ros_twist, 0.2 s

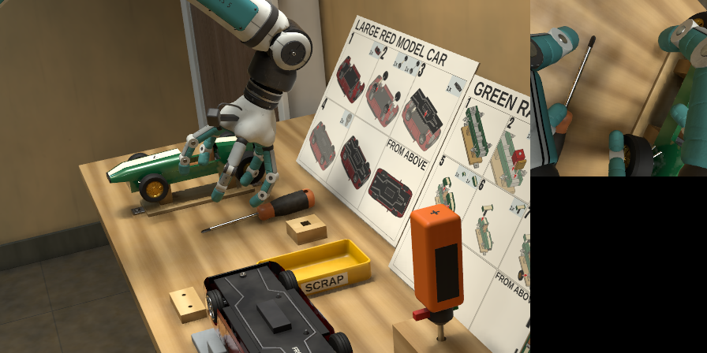R 535 99 76, -49 16 -86, 37 93 -4, 114, tips 0 -66 147, 63 -20 147, 39 54 147, -40 49 147, -63 -21 147. Base. Camera 218 -1226 628, 26 89 -38, 94 -32 -11

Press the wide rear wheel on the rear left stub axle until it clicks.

twist: {linear: {x: -0.003, y: 0.039, z: -0.001}, angular: {x: 0.00, y: 0.00, z: 0.00}}
gripper: {position: 0.116}
thumb: {thumb_x: 0.000, thumb_y: 0.000, thumb_z: 0.000}
index: {index_x: 0.000, index_y: 0.000, index_z: 0.000}
middle: {middle_x: 0.000, middle_y: 0.000, middle_z: 0.000}
ring: {ring_x: 0.000, ring_y: 0.000, ring_z: 0.000}
little: {little_x: 0.000, little_y: 0.000, little_z: 0.000}
cmd_vel: {linear: {x: 0.000, y: 0.000}, angular: {z: 0.00}}
